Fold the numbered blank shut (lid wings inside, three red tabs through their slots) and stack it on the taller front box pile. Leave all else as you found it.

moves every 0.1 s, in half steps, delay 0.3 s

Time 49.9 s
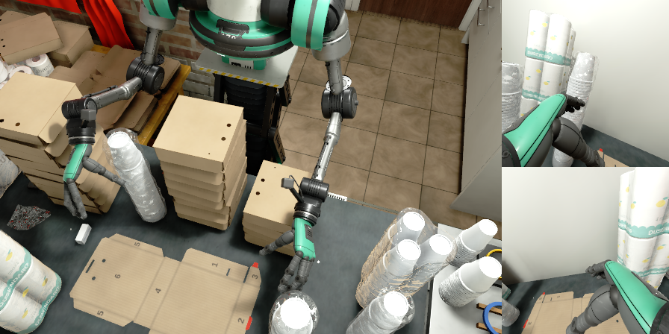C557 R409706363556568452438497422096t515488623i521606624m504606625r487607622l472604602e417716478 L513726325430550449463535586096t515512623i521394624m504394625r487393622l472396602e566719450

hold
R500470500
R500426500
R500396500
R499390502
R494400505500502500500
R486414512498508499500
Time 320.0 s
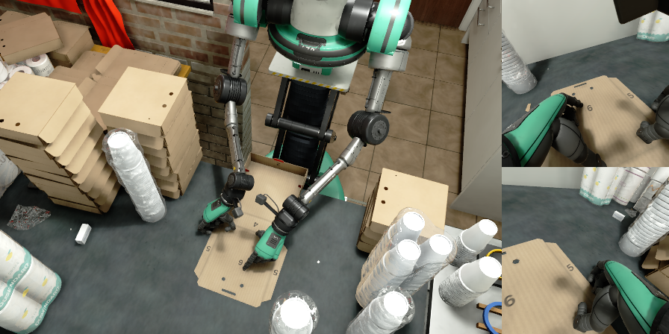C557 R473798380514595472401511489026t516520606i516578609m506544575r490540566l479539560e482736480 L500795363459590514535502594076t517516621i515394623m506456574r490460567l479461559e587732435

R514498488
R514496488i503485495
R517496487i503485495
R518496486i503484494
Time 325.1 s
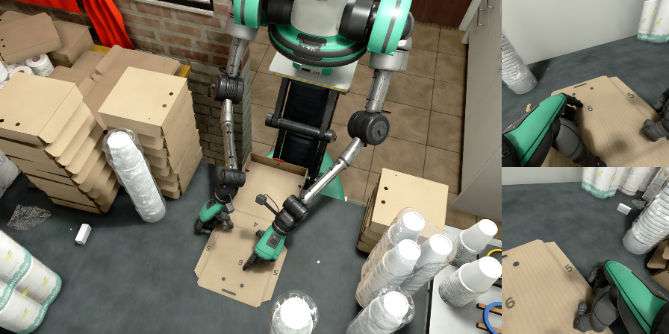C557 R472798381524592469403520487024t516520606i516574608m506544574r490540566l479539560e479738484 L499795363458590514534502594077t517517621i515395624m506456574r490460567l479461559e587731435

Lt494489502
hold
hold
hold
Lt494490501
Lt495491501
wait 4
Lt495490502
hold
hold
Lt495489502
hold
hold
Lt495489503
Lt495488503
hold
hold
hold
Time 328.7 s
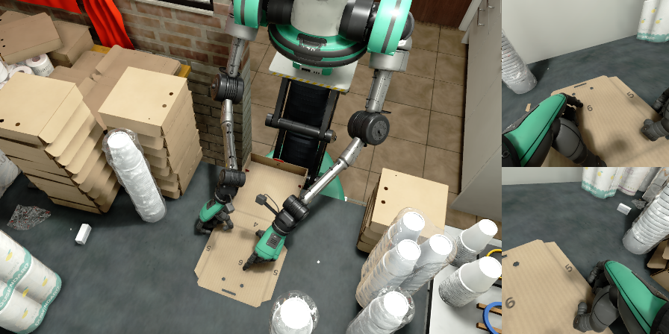C557 R472798381524592469403520487024t516520606i516574608m506544574r490540566l479539560e479738484 L500795363458590514535501594076t517516621i515394623m506456574r490460567l479461559e587731435

R510506490500500497500i500499501 Li498515503
R510504490499500494500i500498501
R512502491499500492500i500497501
R509502492499498492500i500496500 Lt494489502
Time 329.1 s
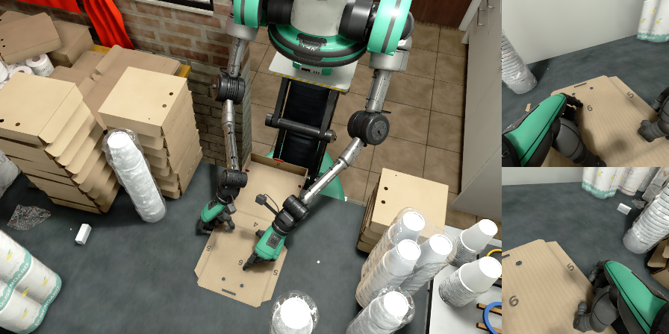C557 R473798380523592469403520487025t516520606i516577608m506544574r490540566l479539560e480738483 L500795363458590514535501594076t517516621i515394623m506456574r490460567l479461559e587731435

hold
Ri501495499
R505504494500500497500i501494499
hold
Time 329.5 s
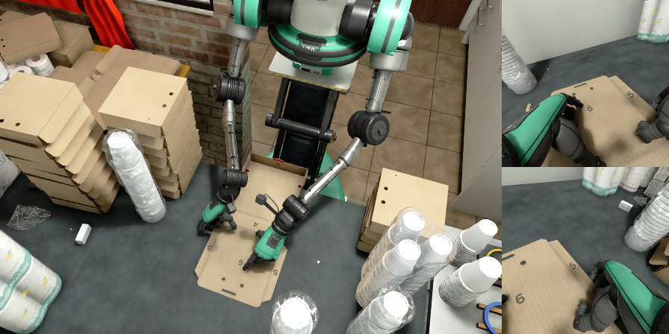C557 R475797379527591468404524487026t516520606i516577609m506544574r490540566l479539560e480738483 L499795363458590514534502594076t517517621i515394623m506456574r490460567l479461559e587732435

Ri501493498
hold
Ri501493498
hold
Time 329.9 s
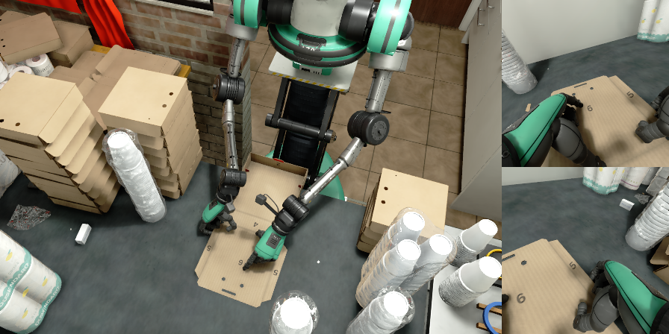C557 R475797379528590467404525487025t516520606i516576609m506544574r490540566l479539560e480738483 L499795363458590514534502594076t517517621i515394623m506456574r490460567l479461559e587732435

Ri501492497
hold
hold
Ri501492497
hold
Ri501491496
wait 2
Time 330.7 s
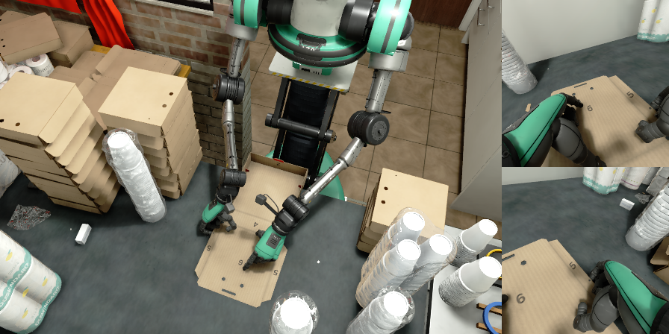C557 R475797379528590467404525487024t516520606i516575608m506543574r490540566l479539560e480738483 L499795363458590514534502594076t517517621i515394623m506456574r490460567l479461559e587732435

Li499515503
Rm501500502
Ri502491496
Ri502490496
Rm500500502
Rm500500503
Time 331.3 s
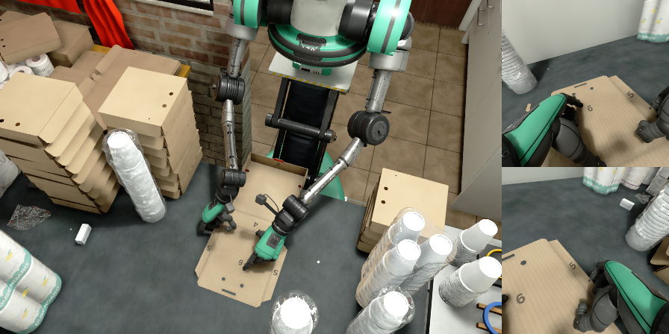C557 R474797379528590468404525487024t516520606i516575608m507543573r490540566l479539560e480738483 L500795363458590514534502594077t517517621i515394623m506456574r490460567l479461559e587732435

Rm499501503
hold
hold
Lt493489502
Ri502490496m500501503 Li498515504
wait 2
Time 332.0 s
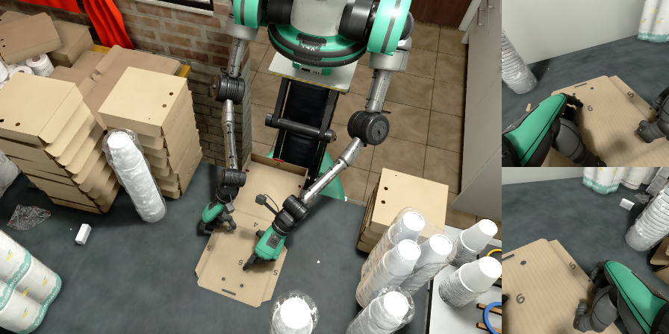C557 R474797380528590468404525487024t516520606i516575608m506543573r490540566l479539560e480738483 L500795363458590514534502594077t517517621i516394623m506456574r490460567l479461559e587732435

Rm500502504
Li498514503
hold
hold
Ri502489495
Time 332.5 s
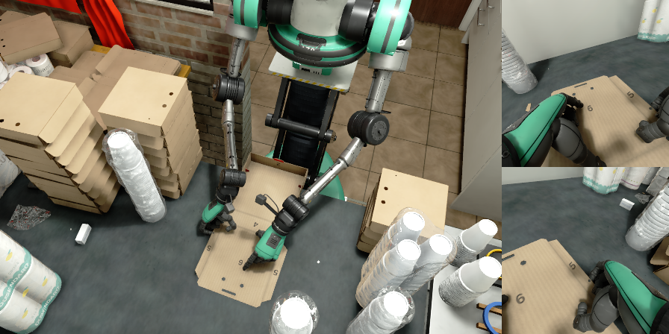C557 R474797380528590468404525487024t516520606i516575608m506543574r490540566l479539560e480738483 L500795363458590514534502594076t517517621i515395624m506456574r490460567l479461559e587732435

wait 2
R509500492498498499500
R512494491498498496500
R514492491496500495500
R516492489496500495500
R519494487498500493500 Li497514503
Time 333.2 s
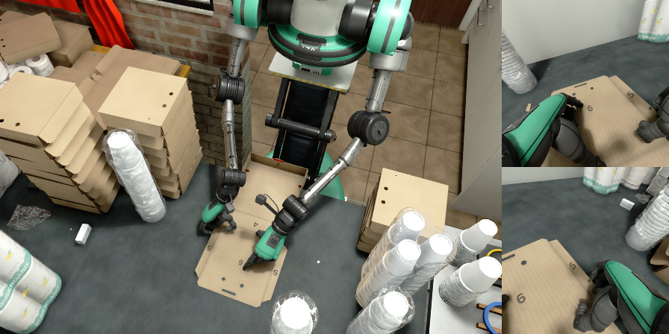C557 R475796379529590467404526487024t516520606i516574608m506543574r490540566l479539560e480738483 L500795363458590514534502594076t517517621i515395624m506456574r490460567l479461559e587732435

R522496487496498492500
R525498486496498492500 Lt494488503
R525502486497498490500m500500499
R519510487497500490500i500498500m500500498
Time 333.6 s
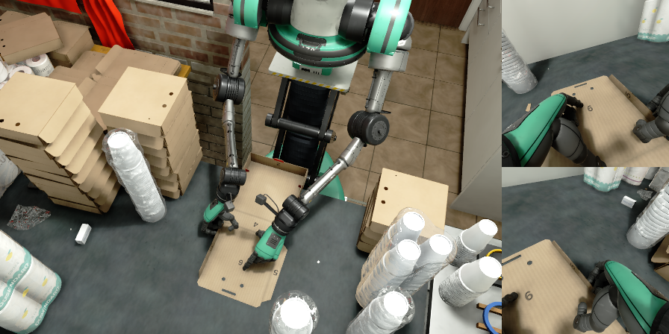C557 R478794378533588465406530487023t516520606i517571606m506545577r490540566l479539560e481738483 L499795363458590514534502594076t517517621i515395624m506456574r490460567l479461559e587732435

R516516489497500490500i499501502 Lt494489502i498514503
R510516490i499503503m500499498
R506516492i499505503
R502512494i499506503
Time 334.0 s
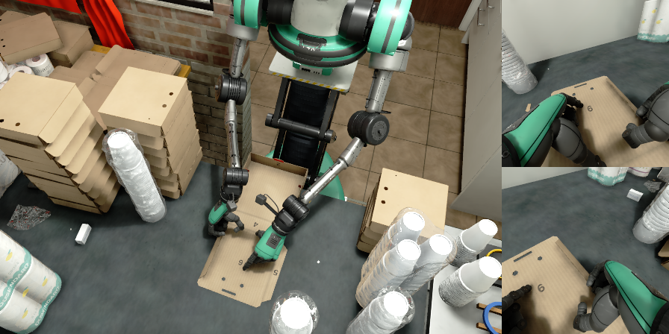C557 R482795377539585463408536485020t516520606i518565603m506545575r490540566l479539560e482738483 L499795363458590514534502594076t517517621i515395624m506456574r490460567l479461559e587732435

Ri498507503 Lt494491501
Ri498507503
Ri498507503
Ri498508502 Lt494491502
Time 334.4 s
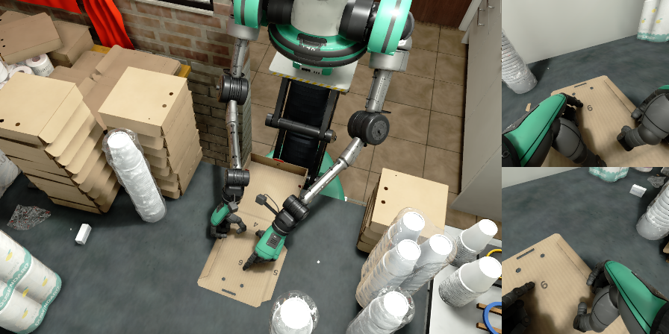C557 R484795376539584463408536485021t516520606i517569606m506544574r490540566l479539560e483738483 L500795363458590514535501594076t517516621i515394623m506456574r490460567l479461559e587731435

Ri498508502
Ri498508502
Ri498509502 Lt494490502
hold
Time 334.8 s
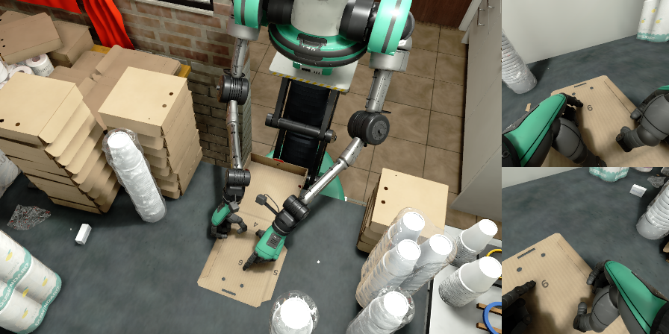C557 R484795376539584463408536485022t516520606i517571607m506544574r490540566l479539560e483739483 L500795363458590514535501594076t517516621i515394624m506456574r490460567l479461559e587731435

R491512496i498509502
Ri498509502 Li497515503
Ri498510502
R490510497
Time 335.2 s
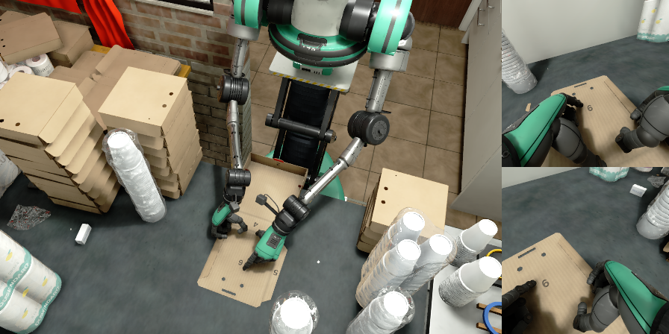C557 R485795376539584463408536485023t516520606i517572607m506544574r490540566l479539560e483738483 L500795363458590514535501594076t518516621i515394623m506456574r490460567l479461559e587731435

Ri498510502
Ri498510502
hold
Lt493491501
Ri498510501
Ri498511501 Lt493491502
hold
R487512498i498511502
Lt494490502
Lt493490502
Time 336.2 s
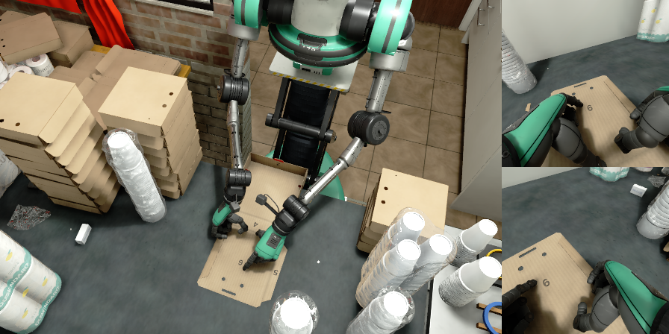C557 R485795376539584463408536485023t516520606i517573607m506544574r490540566l479539560e483739483 L500795363458590514534502594076t517517621i515394623m506456574r490460567l479461559e587731435

Lt493491501
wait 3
R484494498503500502500 Lt494491501
R481474499505500506500
R472454501507502518500
R468450503509502524500 Lt494491502
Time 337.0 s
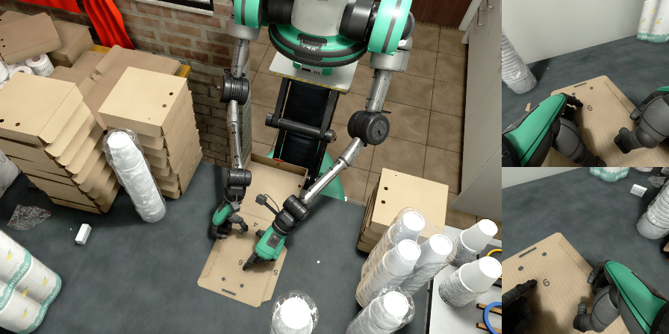C557 R485795376539584463408536485024t516520606i516574607m506544574r490540566l479539560e483739483 L500795363458590514535501594076t517516621i515394623m506456574r490460567l479461559e587731435

R477466501509500519500i500500501
Ri501492499 Lt494490502
Ri501491498
Lt494489502
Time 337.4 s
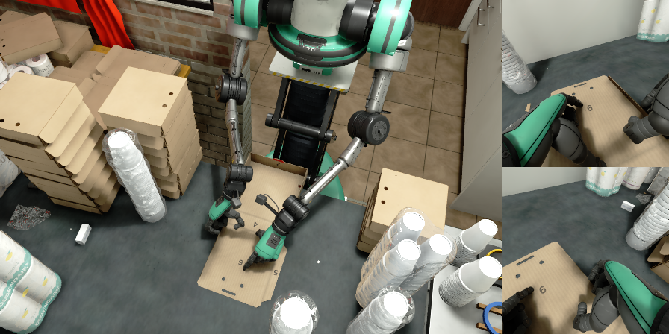C557 R480786378528590467404525487029t516520606i515584609m506544574r490540566l479539560e481737482 L499795363458590514535502594076t517517621i515394623m506456574r490460567l479461559e587732435

R496504495
Ri500499500 Lt494488502
hold
Lt494488503
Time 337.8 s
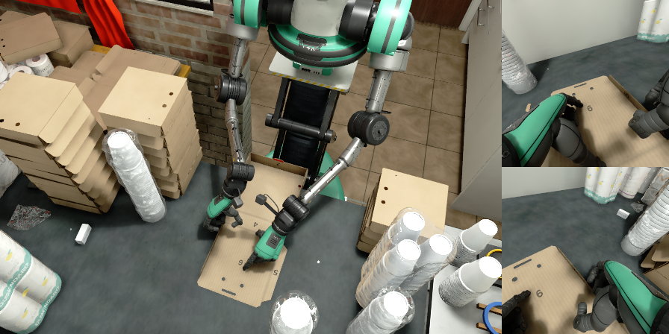C557 R480785378526591468404523487024t516520606i516575608m506544574r490540566l479539560e481737482 L499795363458590514535502594076t517517621i515394623m506456574r490460567l479461559e587732435

hold
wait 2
Lt495486503
Lt494487503
hold
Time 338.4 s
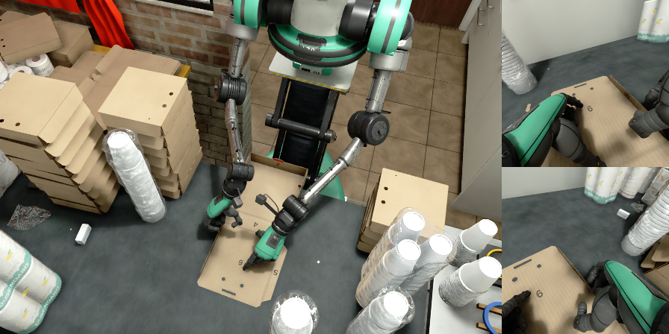C557 R480785378526591468404523487024t516520606i516574608m506544574r490540566l479539560e481737482 L499795363458590514534502594076t517517621i515395623m506456574r490460567l479461559e587732435

hold
Lt494488502
hold
Lt494489502
hold
Lt494491501
Li498515503
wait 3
Lt494490502
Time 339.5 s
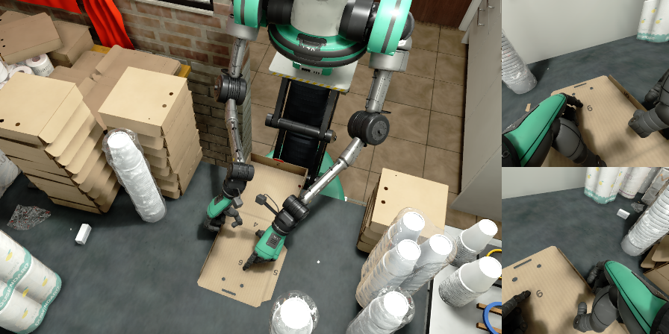C557 R480785378526591468404523487024t516520606i516574608m506544574r490540566l479539560e481737482 L500795363458590514535502594076t517517621i515394623m506456574r490460567l479461559e587732435

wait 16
Li498514503
hold
hold
hold
hold
hold
hold
hold
hold
hold
hold
hold
hold
hold
Lt494489502
hold
Re509504502
Re523508502
Re535510503
Re533508502
hold
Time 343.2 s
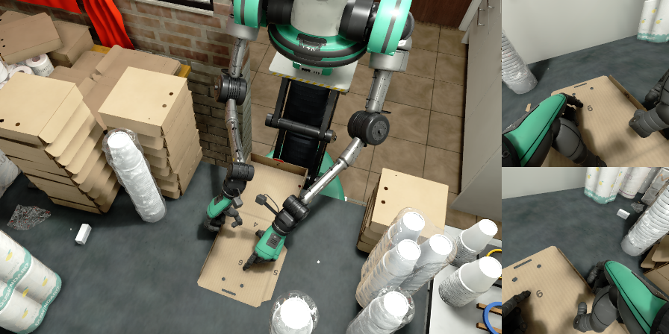C557 R479785378526591468404523487024t516520606i516574608m506544574r490540566l479539560e484738482 L500795363458590514534502594076t517517621i515394623m506456574r490460567l479461559e587732435

hold
hold
hold
hold
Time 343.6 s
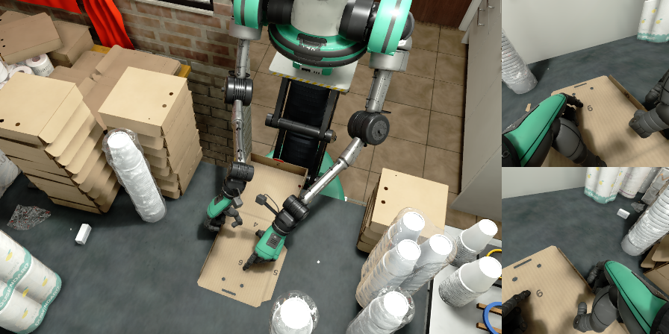C557 R480785378526591468404523487024t516520606i516574608m506544574r490540566l479539560e488739482 L500795363458590514534502594076t517516621i515394623m506456574r490460567l479461559e587731435

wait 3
L511524506
L518506503
L526488495t494491502
L534472490501502498500t496490503i498516504
L538460486500512500500t500500501i499505501
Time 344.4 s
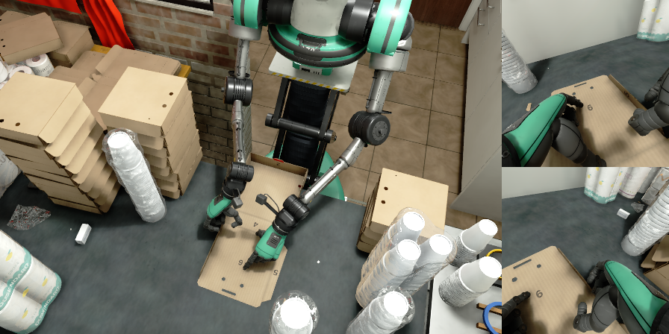C557 R479785377526591468404523487024t516520606i516574608m506544574r490540566l479539560e488739482 L501794363459590514534501594069t516511622i515398624m506456574r490460567l479461559e589732435

L542456484500522500500t503500501i501496500
L543466482503526500500t503504500i502490498
R500500500500498500500t500497500i500503500 L540476482503526500500t502500500i501491498
R502496504495492504500 L533486485502518501500t501496501r500500499
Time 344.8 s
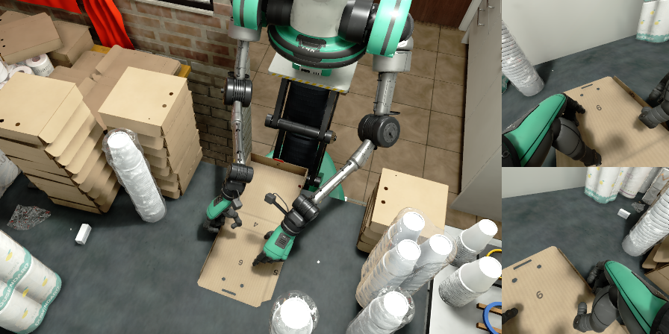C557 R479785377526591468404523487024t516520606i516574608m506544574r490540566l479539560e488739482 L509787361461591517542500591057t513506624i514410628m506456574r490460567l479461559e598731433

R503490510491486508500e471512526 L529488491502506501500t500488502i500506502m500500498r500500498l500500498
R503488512490484510500t499497502i499503501e457510531 L524494498503488500500t500498500i500501500m500501500r500500499l500500501
R503488512489482512500e454504528 L517498500503474500500t500495501i500507501m500500499l500500499
R504490511489482512500t499496504i499504505e455502527 L513500502503468500500t500505499i500497499m500500501r500500501l500500501
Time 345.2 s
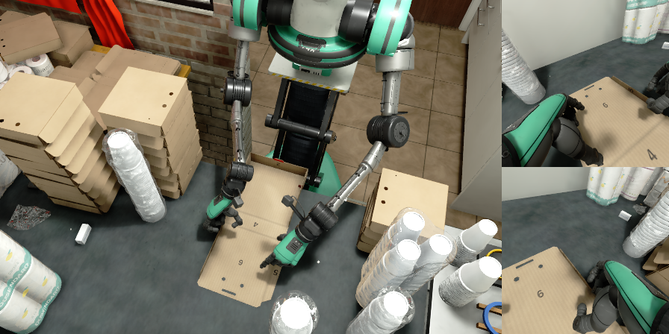C557 R480784378525591466404520481028t516517606i516577608m506544574r490540566l479539560e485740485 L516783358464590524553499585058t515502625i515403626m506456574r490460566l479461559e602729430

R504490508490482510500t499496504e457498525 L509502504503466500500t500500499i500500499
R504494505491482508500t500494507i500505507e467500521 L506504505504466498500t500501499i500499499
R503494502492484507500t500497504i500502503 L505502506503466500500t500499499i500502499
R504498498496484505500t500495508i500505507 L505504506503466500500t500498500i500503500
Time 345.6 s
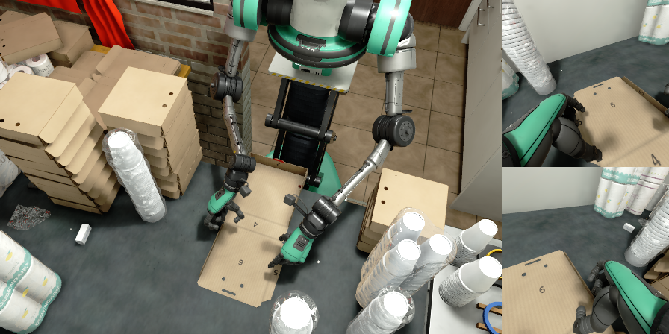C557 R480782380522590462406510468034t515513610i515581612m506544574r490540566l479539560e476741490 L519783358460590517533497594056t515502625i515405626m506456574r490460566l478461559e607731433

R504498495498484503500t500499503i500502503 L505504506502466497500t500497500i500504499
R504498491499486502500t500496506i500505508 L506504505502468497500t500496499i500505496
R504500491500486500500t500498504i500501503 L505504506503468500500i500505494
R506502489500486500500t498494505i500505504 L505502506503466500500t500497497i500504494e491510513
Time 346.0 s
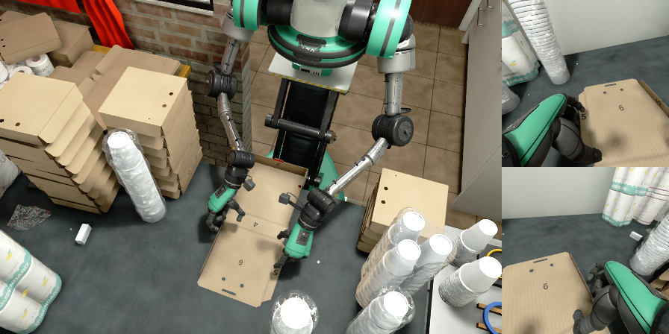C557 R481781379523589462410505456042t515508618i515587619m506544574r490540566l479539560e472741493 L520784359457590508509495599052t515499625i515409625m506456574r490460566l478461559e606735437

R504502491500486503500t500499503i500501502 L506502505504466498500t500495493i500504493
R504502491500486503500t502495502i500506502 L506502505503466500500t500496493
R504502488499484502500t503498501i500501501 L505504506503466500500t500497494i500504493
R504500488499484502500t500493500i500506500 L505504506502466497500t500494492i500502497
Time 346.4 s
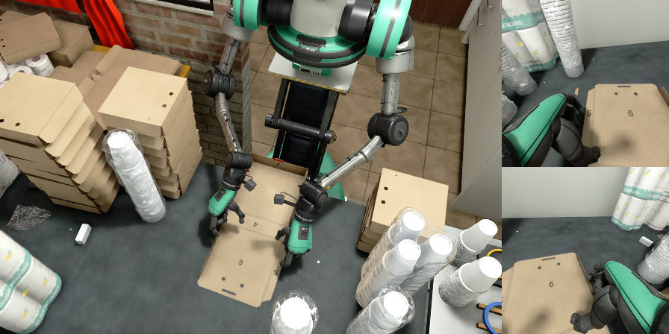C557 R482781377526590464415504447049t514503624i515591624m506544574r490540566l479539560e471740492 L522784359456590499485493599043t515494621i515416618m506456574r490460566l478461559e604738440

R504500491499486502500t499498500i500501500 L504502505502468497500t500492498i500506499m500500499r500500499l501500499
R504502491499486502500t498493500i500506500 L505504506504468498500t499499497i500501497m501500500r500499500l501500500e481500499
R506502489500486503500t499497500i500502500 L505504506503466500500t501497494i501503495m500500501e486494492
R506500489500486503500t500493499i500506499 L505502504503466500500m500500501e480494493
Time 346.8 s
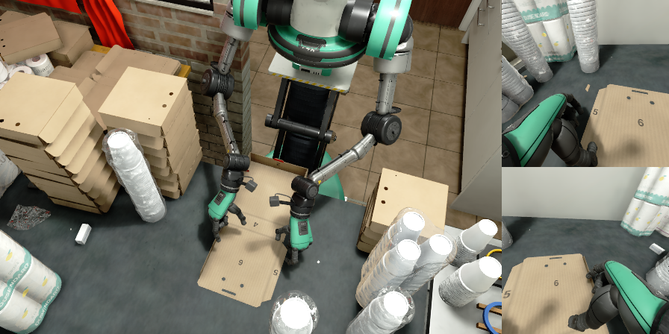C557 R483781375528590467421502438056t516498624i515596625m506544574r490540566l479539560e470738491 L523785360458590490461492592034t515487613i515420612m506456574r490460566l479461559e599740443

R506500489500486500500t500496499i500503499 L504502505504468498500t501497495i501503498
R506502489500486500500t501494498i501506498 L505502506504468498500t500496498i500503500
R504500491499486502500 L504500505501470498500t500496499i501505499m500500498r500500499l500500499
R504500495499490502500 L503500502501480498500t500492498i501509497m500500497r500500497l500500498
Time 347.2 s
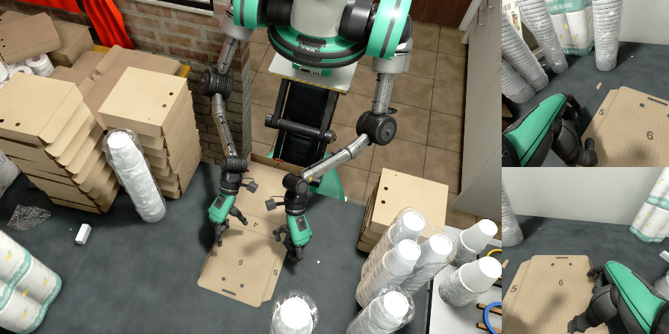C557 R484782373530590470428501430066t515492624i515602625m506544574r490540566l479539560e469737489 L524785361462591483440490579029t516484607i516423608m506456575r490459566l479461559e595739442

Ri500501500 Lt500499500i500501500m500500499r500501500l500500501
Li499497501m500500501r500500501l500500501
hold
hold
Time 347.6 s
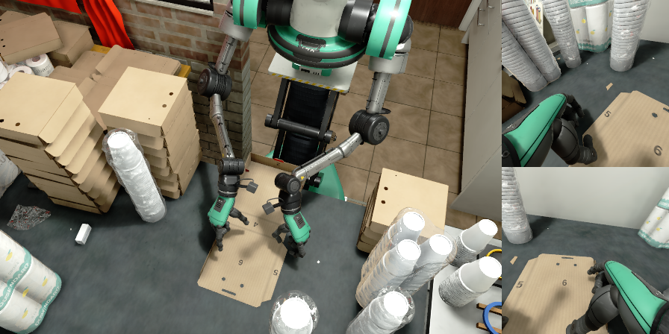C557 R485782372532591472433500426071t516488623i516606623m506544574r490540566l479539560e468736488 L525785361465591478428489569019t516477605i517431606m506456572r490460564l479461558e591739443

L499500502
R502498501
R504498505 L499502502
hold
R500498503
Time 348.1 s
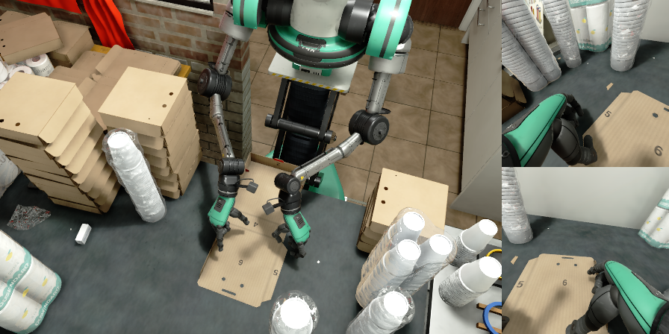C557 R485782372532591472433500426071t516488623i515605624m506544574r490540566l479539560e468736488 L525786361465591478429489569024t516480606i516426607m506456574r490460566l479461560e591739443

hold
hold
hold
hold
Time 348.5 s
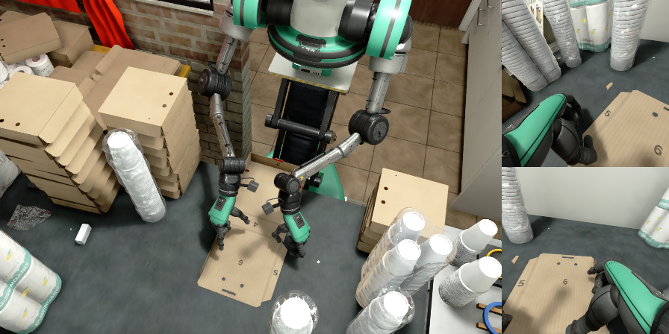C557 R486782372532590472433500426071t516488623i515605624m506544574r490540566l479539560e468737489 L525786361465591478429489569024t516480606i516426607m506456574r490460566l479461560e591739443

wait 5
Re516510502
Re529516504
hold
hold
hold
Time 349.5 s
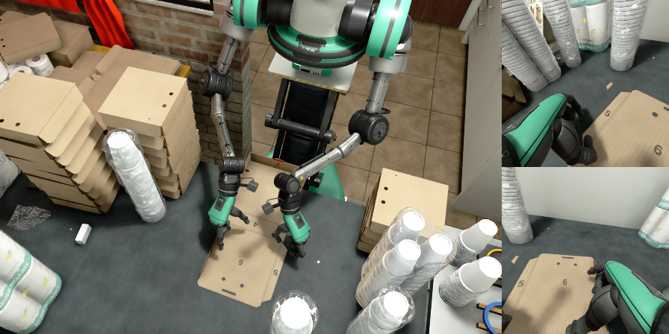C557 R485782372532590472433500426071t516488623i515605624m506544574r490540566l479539560e471738489 L525786361465591478429490569024t516480606i516426607m506456574r490460566l479461560e591739443

hold
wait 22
Re510506500
Re528514503
Re545520503
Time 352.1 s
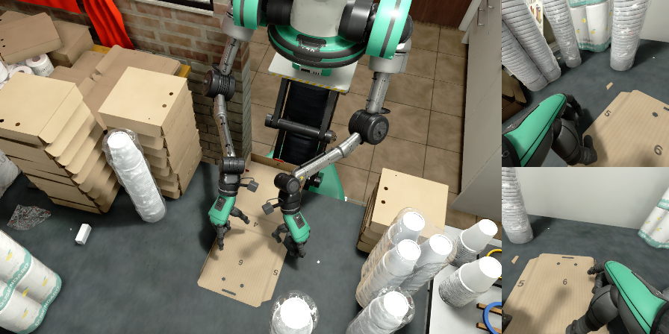C557 R485782372532591472433500426071t516488623i515605624m506544574r490540566l479539560e472738489 L525786361465591478429489569024t516480606i516426607m506456574r490460566l479461560e591739443

R503498500e555520503
Re557518500
R500500500e558514498
Re546510499
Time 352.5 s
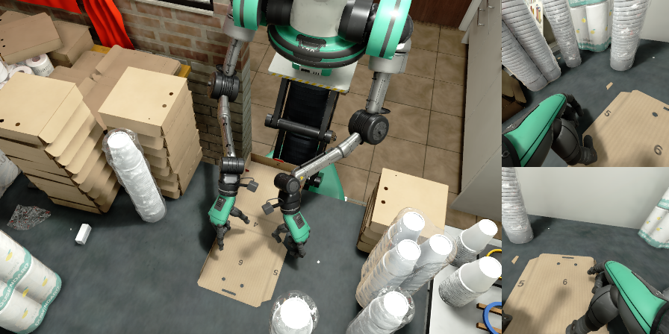C557 R485782372532590472433500426071t516488623i515605624m506544574r490540566l479539560e480742490 L525786361465591478429490569024t516480606i516426607m506456574r490460566l479461560e591738443

hold
hold
hold
hold
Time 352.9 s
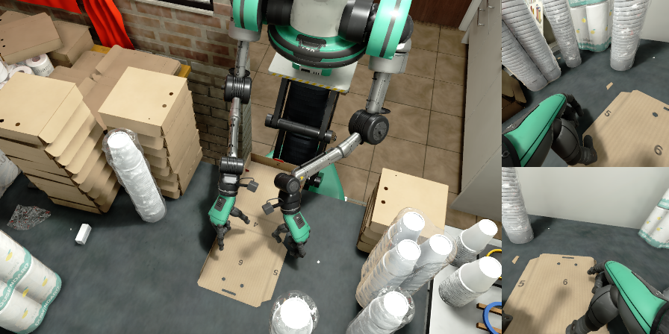C557 R486782372532590472433501426071t516488623i515605624m506544574r490540566l479539560e489744490 L525786361465591478429489569024t516480606i516426607m506456574r490460566l479461560e591739443

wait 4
R505508494500486500500e476492492 L500502500502500497500
R511516486500470500500e455482484 L500504497505500496500
R510518480500464500500e448474476 L499506494505500496500
R510518480501462498500e453470473 L499506494506500495500
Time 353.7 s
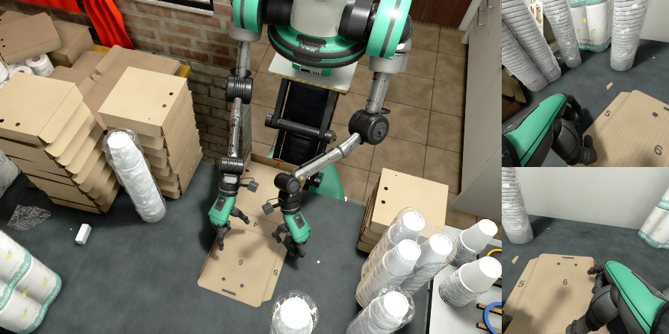C557 R486782372532590472434500425071t516488623i515605624m506544574r490540566l479539560e487744490 L525786361466591478429490569024t516480606i516426607m506456574r490460566l479461560e590738443

R509520482501464498500e467468468 L501506496506500495500
R507522483500468500500 L501504496506500495500
R504528491500480500500 L501504496505502494500
R502534497 L501504496504502495500
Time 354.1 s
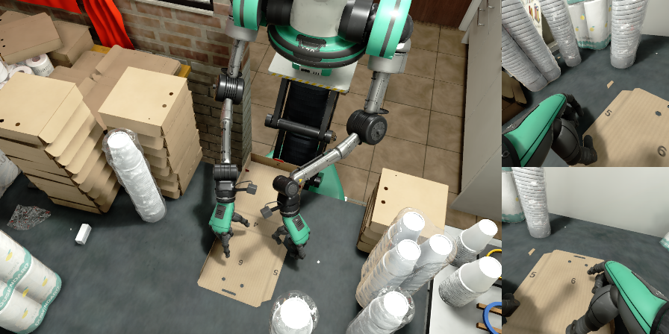C557 R489786368538591482455501410071t516488623i515605624m506544574r490540566l479539560e478738484 L525787361469593482428489569024t516480606i516426607m506456574r490460566l479461560e588737441

R502524501 L501504498504500498500
hold
hold
hold
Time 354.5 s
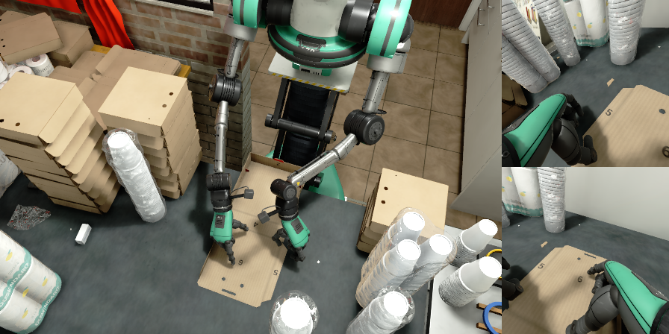C557 R489792367540591487466501406071t516488623i515605624m506544574r490540566l479539560e478735480 L525789360472595486428489569024t516480606i516426607m506456574r490460566l479461560e586735440

hold
hold
L501498498
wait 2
L500500500
hold
R500500500
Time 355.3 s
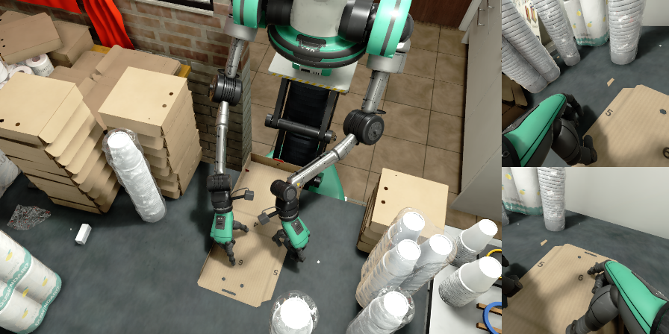C557 R489792367540591486466501406071t516488623i515605624m506544574r490540566l479539560e478735480 L525789360472595487428489569024t516480606i516426607m506456574r490460566l479461560e586735440

hold
R500504500
R500508500
R500512500
R500514500
R502514501
R502514501
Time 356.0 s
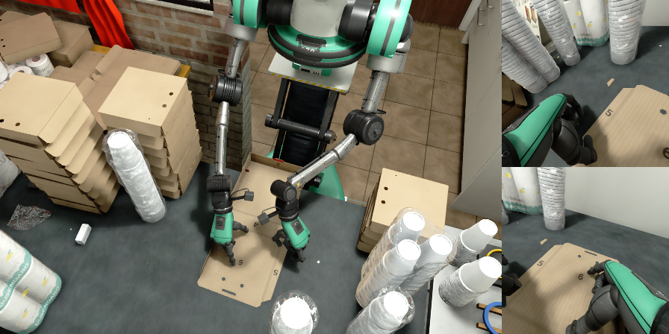C557 R489794367540591486466501406071t516488623i515605624m506544574r490540566l479539560e479735480 L525789360472595487428489569024t516480606i516426607m506456574r490460566l479461560e585735440

R502520501
R500526503t498500501
R502530504
R504534505i499502499
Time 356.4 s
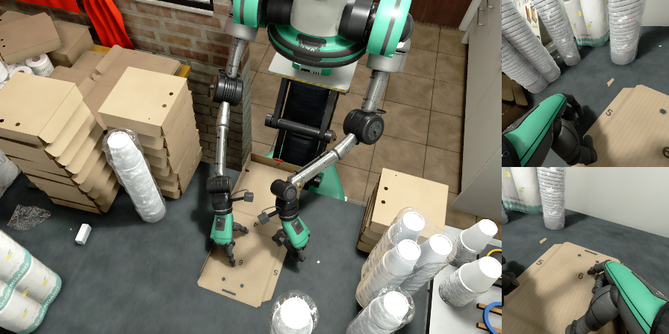C557 R489795366540590486466500406072t516487622i516605624m506544574r490540566l479539560e479734479 L525788360472595486428489569024t516480606i516426607m506456574r490460566l479461560e585735440

R504534505t497502500i498502499
Rt497503500
Rt496504500
Rt496506501
